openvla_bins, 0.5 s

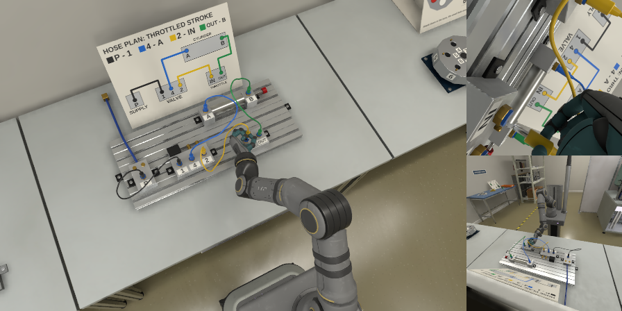R 50 -76 1221, 51 -61 60, -83 -53 17, 1, tips 14 29 90, 15 48 91, 6 38 53. Camera 2048, 4 -38 -92

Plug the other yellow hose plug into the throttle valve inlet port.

127 130 130 139 127 131 0 128 128 128 128 128 128 128 128 128
